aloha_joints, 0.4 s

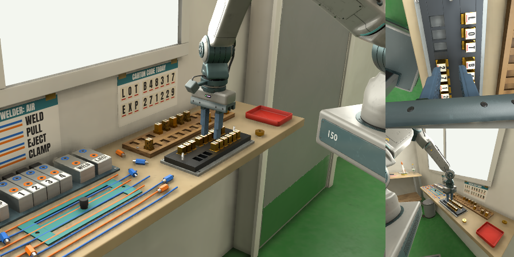R joints 11 51 -45 118 63 39 51, 357 -321 828, 1 0 -100, 48 -88 1, 29. Torso joints 546. Base. Camera 930 763 1329, -40 -84 -37, -91 42 3
[0.199, 0.893, -0.788, 2.068, 1.107, 0.677, 0.883, 0.26, 0.546, 0.000, 0.000, 0.000]

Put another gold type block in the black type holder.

[0.308, 1.048, -0.839, 1.706, 1.011, 0.878, 1.034, 0.26, 0.547, 0.000, 0.000, 0.000]
